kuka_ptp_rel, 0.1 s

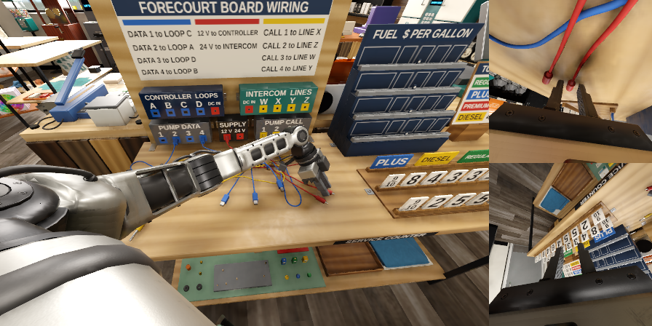R joints 105 85 -93 129 70 -70 48, 445 -330 241, 64 0 -77, 0 100 0, 27. L joints 53 12 -47 57 77 -72 -62, 560 10 18, 4 -64 -76, 100 7 0, 27. Torso joints 443. Base. Head 32 43. Camera 111 43 471, 62 38 -68, 52 -85 0

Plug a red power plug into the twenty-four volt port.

L: PTP_REL {A1 0.10, A2 -0.02, A3 -0.20, A4 0.11, A5 -0.27, A6 -0.02, A7 0.26}
